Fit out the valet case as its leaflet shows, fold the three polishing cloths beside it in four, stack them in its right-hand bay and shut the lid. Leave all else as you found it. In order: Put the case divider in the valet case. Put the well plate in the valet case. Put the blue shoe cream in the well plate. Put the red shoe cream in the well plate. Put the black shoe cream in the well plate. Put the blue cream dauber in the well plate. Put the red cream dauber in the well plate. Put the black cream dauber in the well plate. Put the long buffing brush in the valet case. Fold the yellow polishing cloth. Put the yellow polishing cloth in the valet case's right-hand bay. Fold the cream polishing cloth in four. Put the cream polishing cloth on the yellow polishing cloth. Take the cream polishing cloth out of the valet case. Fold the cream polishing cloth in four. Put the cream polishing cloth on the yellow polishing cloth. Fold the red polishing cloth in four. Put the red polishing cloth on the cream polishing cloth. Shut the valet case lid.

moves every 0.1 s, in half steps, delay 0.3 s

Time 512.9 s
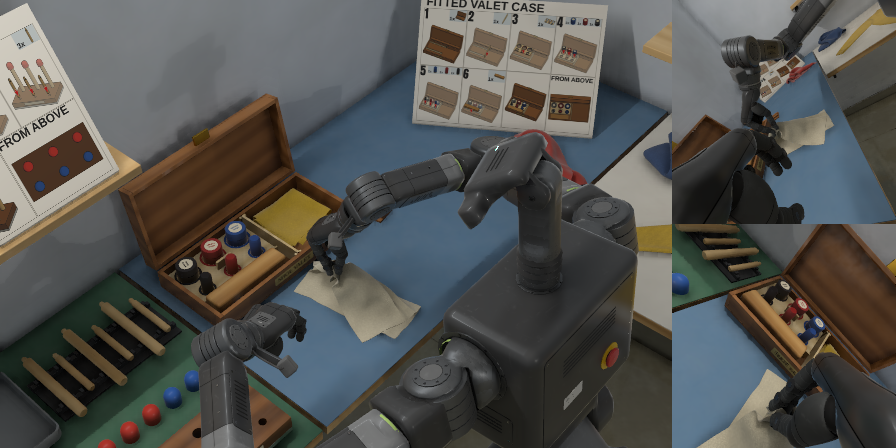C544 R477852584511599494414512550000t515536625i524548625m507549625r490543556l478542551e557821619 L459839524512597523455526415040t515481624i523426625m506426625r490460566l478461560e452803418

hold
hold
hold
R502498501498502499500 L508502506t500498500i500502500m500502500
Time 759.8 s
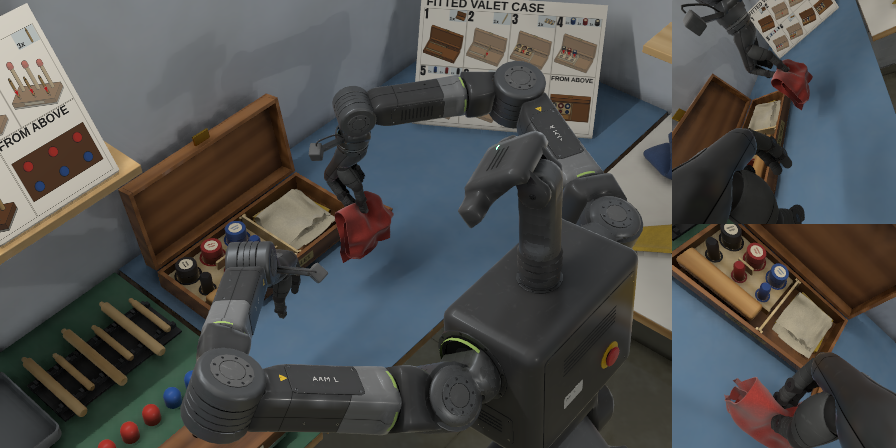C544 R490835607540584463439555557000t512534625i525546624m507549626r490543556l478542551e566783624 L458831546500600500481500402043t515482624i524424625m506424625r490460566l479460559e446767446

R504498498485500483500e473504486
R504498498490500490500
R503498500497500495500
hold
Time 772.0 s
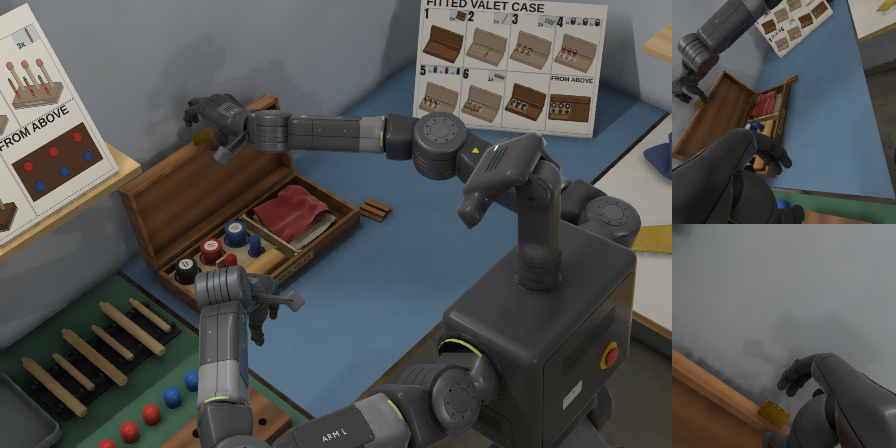C544 R414812641457581540440441555049t515515624i524579625m506579625r490541566l478539560e529790597 L450821523500600500481500402043t515482624i524424625m506424625r490460566l479460559e452782423

hold
R506506499
R507514498
R508524496e505520509
R509528495
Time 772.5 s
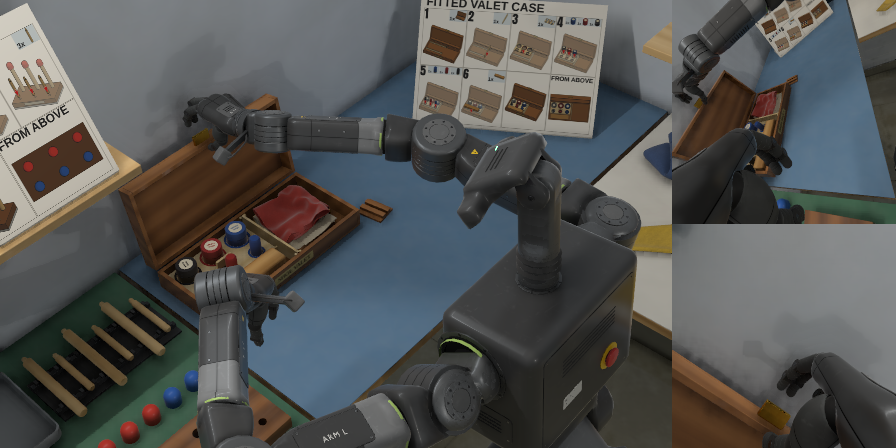C544 R414813641457581540441441555049t515515624i524579625m506579625r490541566l478539560e528791596 L450821522500600500481500402043t515482624i524424625m506424625r490460566l479460559e452782423

R517520488495500496500
R522506482492500491500
R526492480488500486500
R524488479487500484500
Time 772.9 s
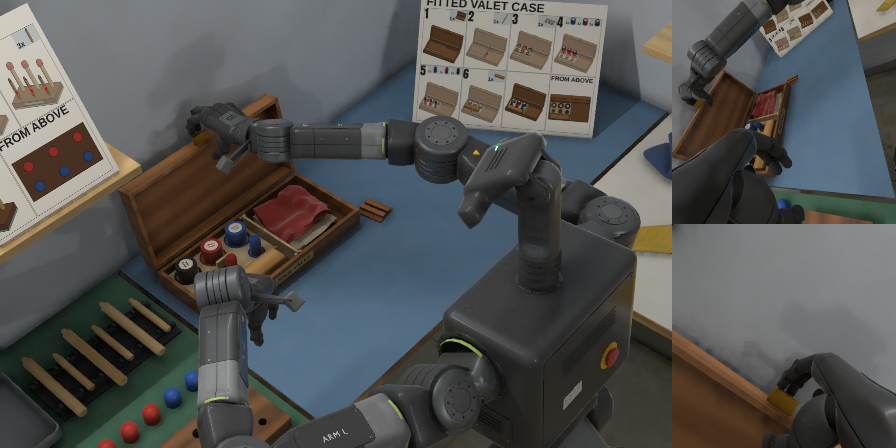C544 R415818640457581540440441555049t515515624i524579625m506579625r490541566l478539560e530794599 L450821522500600500481500402043t515482624i524424625m506424625r490460566l479460559e452782423

R523484480484500485500
R522484482484500485500
R524486483485500483500
R525486481487500484500
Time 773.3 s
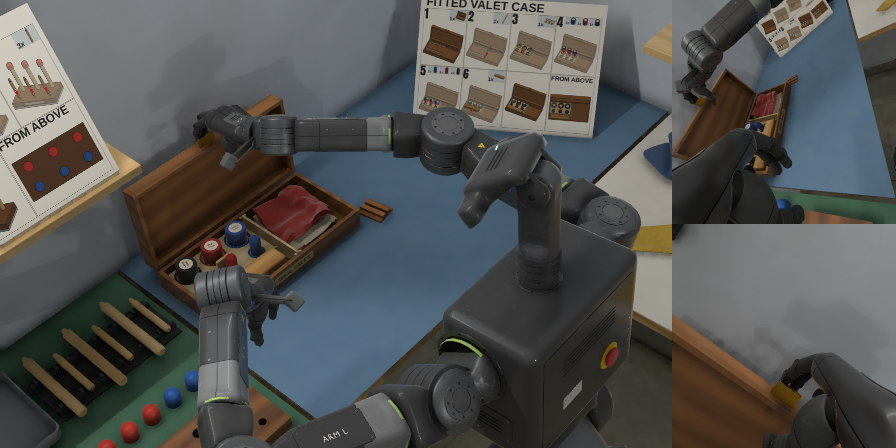C544 R420818636465588533435452560050t515514624i524580625m506579625r490541566l478539560e532791602 L450821522500600500481500402043t515482624i524424625m506424625r490460566l479460559e452782423

R523488480487500487500
R522490482489500489500
R520492485492500491500
R516494490495500493500
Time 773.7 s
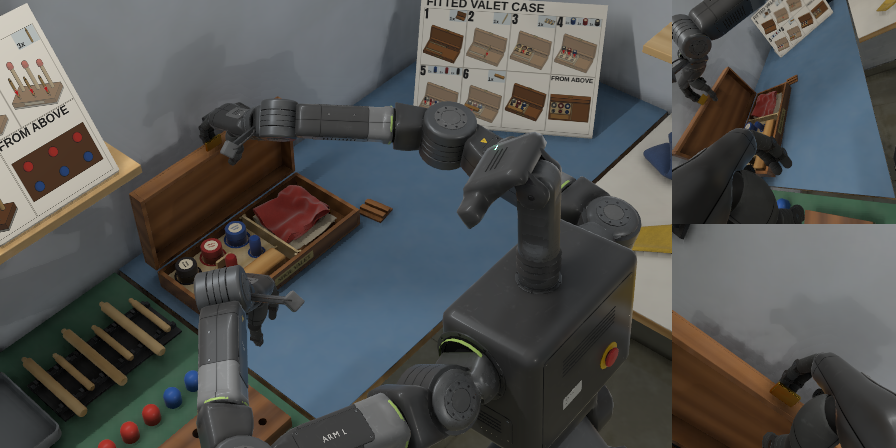C544 R424815631475594523431466564050t515515624i524579625m506579625r490541566l478539560e533788601 L450821522500600500481500402043t515482624i524424625m506424625r490460566l479460559e452782423

R512496494
hold
hold
hold
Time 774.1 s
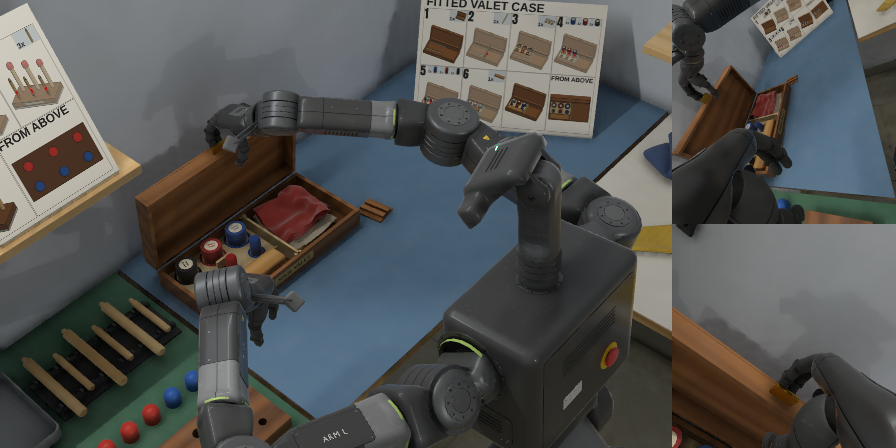C544 R428815628481596518429474565050t515515624i524579625m506579625r490541566l478539560e533786602 L450821522500600500481500402043t515482624i524424625m506424625r490460566l479460559e452782423

R503496500t500506500i500495500m500495500
R504494498
R507492498t500506500i500495500m500495500
R508492496t500504500i500495500m500495500
R507494498500500503500t500504500m500495500
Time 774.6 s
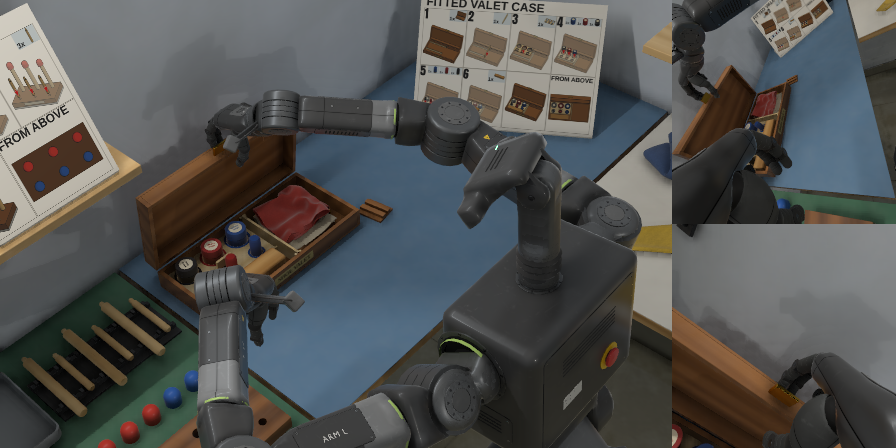C544 R428814628481596518429474565045t515517624i524577625m506577625r490541566l478539560e534786602 L450821522500600500481500402043t515482624i524424625m506424625r490460566l479460559e452782423

R506494499t500504500i500496500m500495500
Rt500504500i500496500m500495500
Rt500504500i500496500m500495500
Rt500504500i500496500m500495500
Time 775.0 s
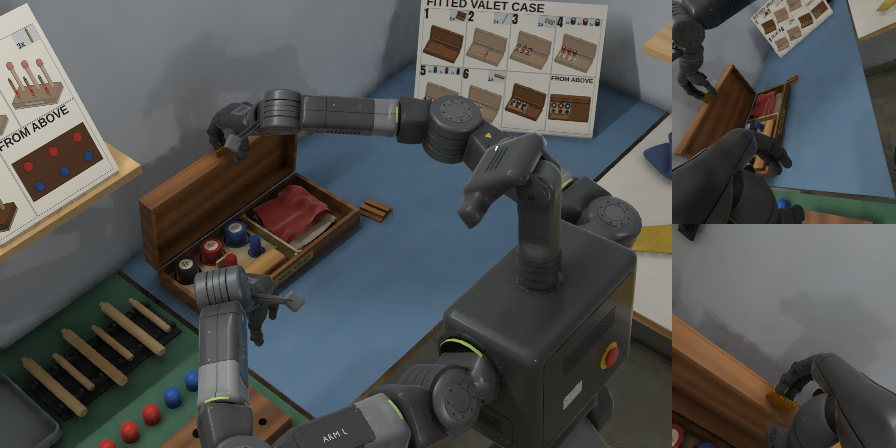C544 R428813628480596519429473565034t515523624i524572625m506571625r490541566l478539560e534785603 L450821522500600500481500402043t515482624i524424625m506424625r490460566l479460559e452782423

Rt500505500i500496500m500495500
Rt500505500i500496500m500494500
Rt500504500i500495500m500494500
Rt500505500i500495500m500494500
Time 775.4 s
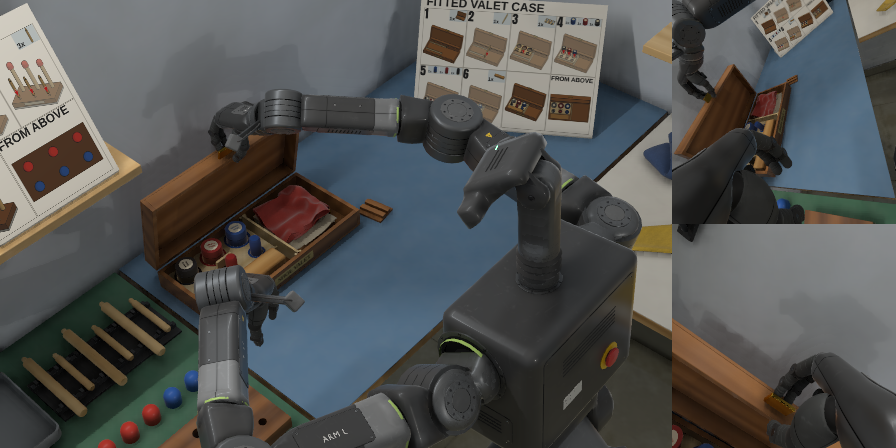C544 R429813628480596519429473565024t515528625i524567625m506566626r490541566l478539560e535785603 L450821522500600500481500402043t515482624i524424625m506424625r490460566l479460559e452782423

Rt500505500i500495500m500494500
Rt500505500i500495500m500494499
Rt500505500i500495500m500494499
Rt500505500i500495500m500494500
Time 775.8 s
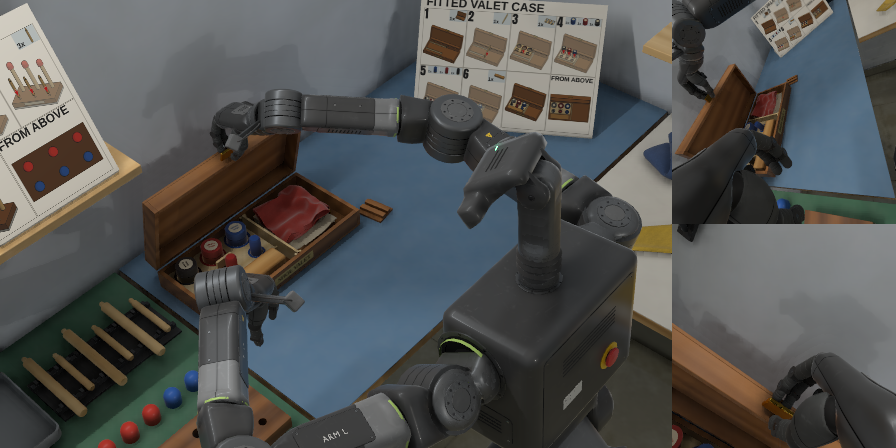C544 R429813628480596519429473565011t515533625i524561625m506559626r490541566l478539560e535785603 L450821522500600500481500402043t515482624i524424625m506424625r490460566l479460559e452782423

Rt500500499i500495500m500500499
Rt500502499i500496500m500498499
R507500498502500501500t500509498i499498499m500496498
R512500491505500504500t501514496i499497498m499494498r500500497l501500497
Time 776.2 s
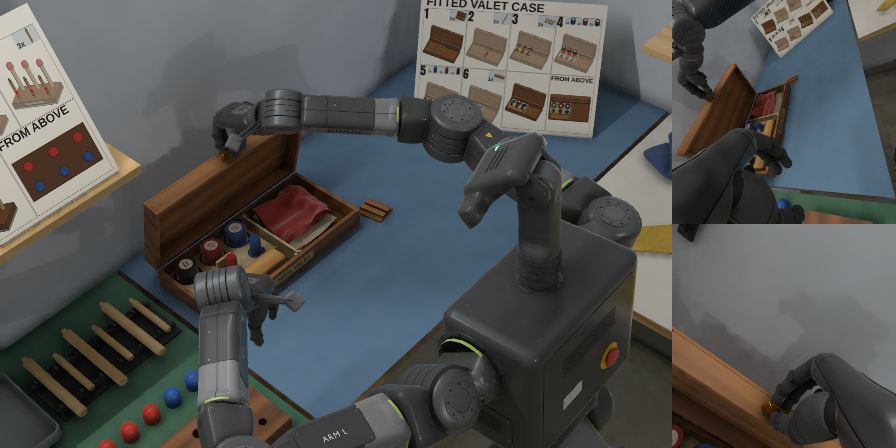C544 R429813628480596519429473565003t515536625i524555626m506554627r490541566l478539560e535785603 L450821522500600500481500402043t515482624i524424625m506424625r490460566l479460559e452782423

R518504486507500508500t501517494i499495497m499493496
R525506481508500509500t501515495i499494497m499492496r500500497e527494527
R530510475511500511500r500500497l501500498
R535512472514500514500l501500498
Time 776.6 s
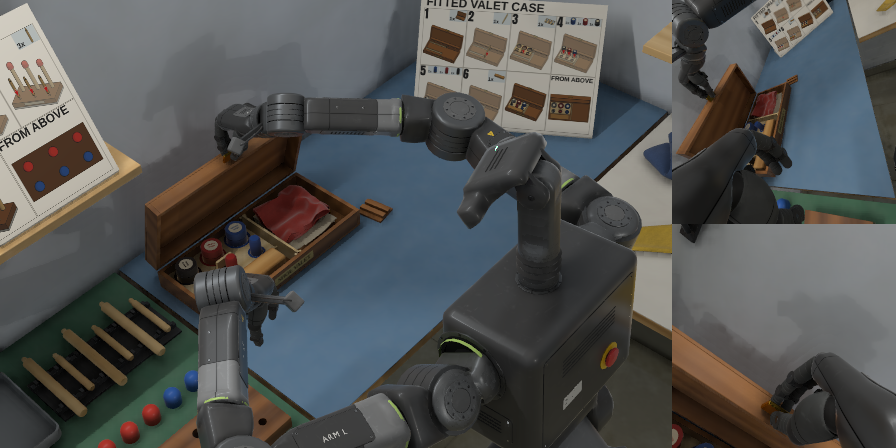C544 R430813627479595521430470565002t515538625i524555626m506554626r490541564l479539558e536785605 L450821522500600500481500402043t515482624i524424625m506424625r490460566l479460559e452782423

R539518467515500517500r500500497l500500498
R539522467515500517500i498494498r500500497l500500498
R539524467516500518500
R539526467516500518500r500501497l500501498
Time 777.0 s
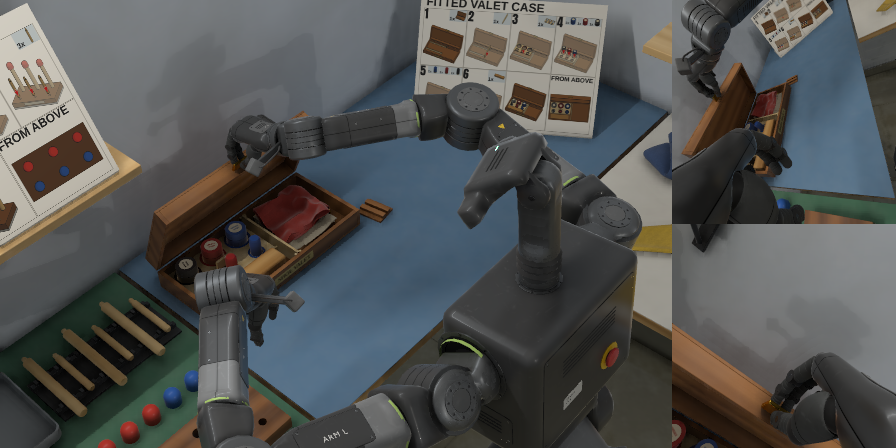C544 R435816621470591529433458561001t515538625i524555625m506554626r490541561l479539555e543785611 L450821522500600500481500402043t515482624i524424625m506424625r490460566l479460559e452782423

R538530468516500518500e514524514
R535532472516500518500e508524509
R535534472516500518500t502514495r499501499l500501499e505526507
R534536473515502517500
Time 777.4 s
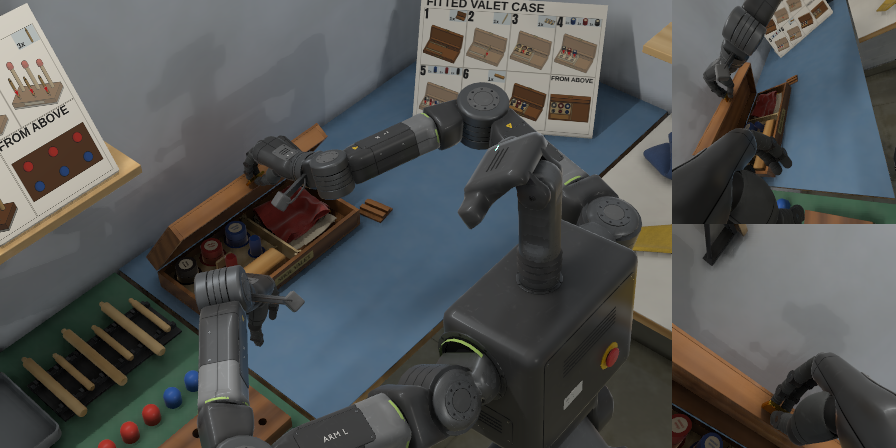C544 R443821615458582539440442555001t515538625i523555625m506554626r490541557l479540553e549789616 L450821522500600500481500402043t515482624i524424625m506424625r490460566l479460559e452782423

R531538476513502516500
R529540477514500514500
R527540478514500514500
R526542480513500513500e491534493
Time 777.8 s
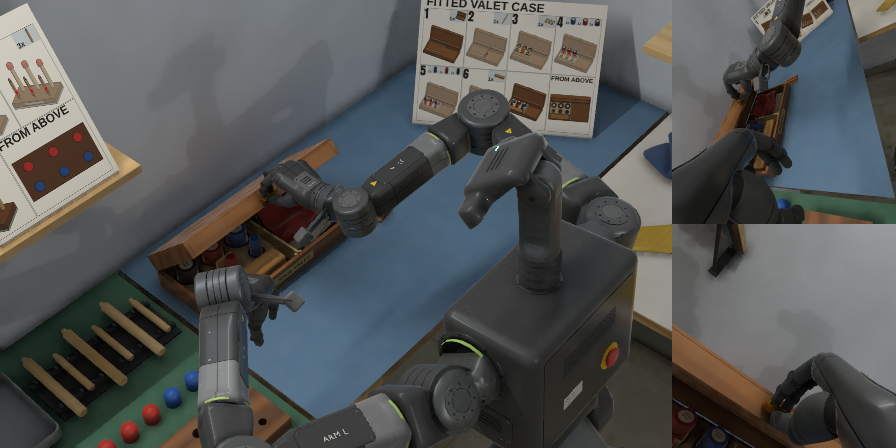C544 R449828609448571548448429548001t515538625i523554625m506554626r490542556l478541551e551795618 L450821522500600500481500402043t515482624i524424625m506424625r490460566l479460559e452782423

R525544481511500511500e489532491
R522544482510500510500e489534491
R521546483508502509500e489538491
R518544486508502509500e490536490
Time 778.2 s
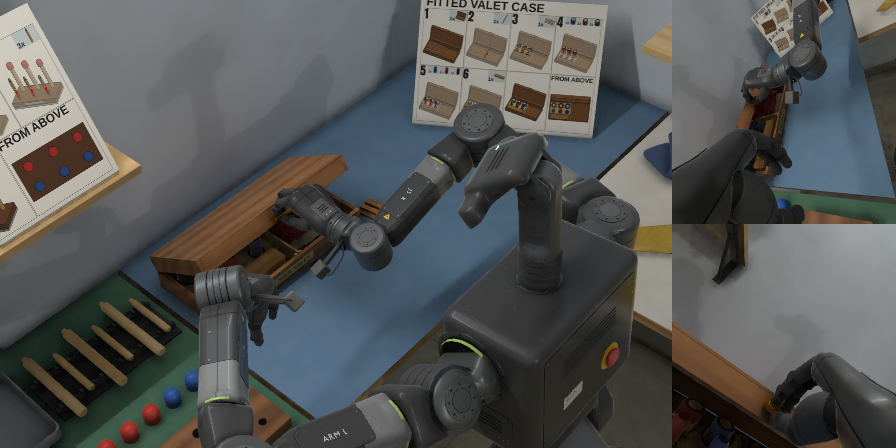C544 R454836604442560554455420541002t515537625i523554625m506554625r490542556l478541551e551802618 L450821522500600500481500402043t515482624i524424625m506424625r490460566l479460559e452782423

R516542490507500508500e493534489
R513540490503500505500e495530491
R512538491t501516495m500494498r500501499l500501499
R511536493502500501500
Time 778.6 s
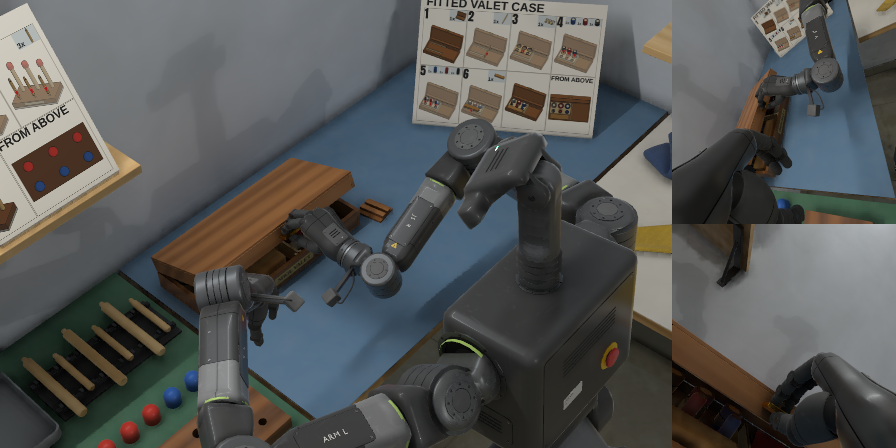C544 R458846601438553558461415535002t515537625i523554625m506553625r490542556l478541551e549810616 L450821522500600500481500402043t515482624i524424625m506424625r490460566l479460559e452782423

R508530496
R508528496t501517494i500497499
R507522498
R504520498
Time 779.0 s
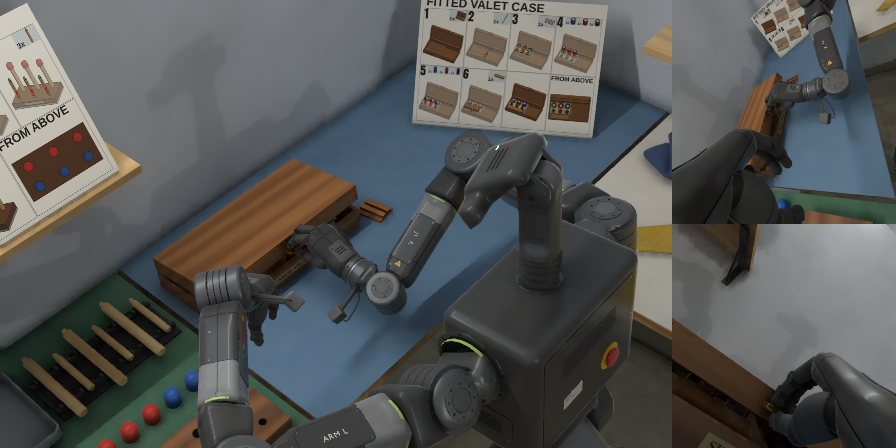C544 R459854599437550559463413534003t515535625i523553625m506553625r490543555l478542551e548816615 L450821522500600500481500402043t515482624i524424625m506424625r490460566l479460559e452782423

R504516498e494506495
R504512498500500500500
R503508500
hold
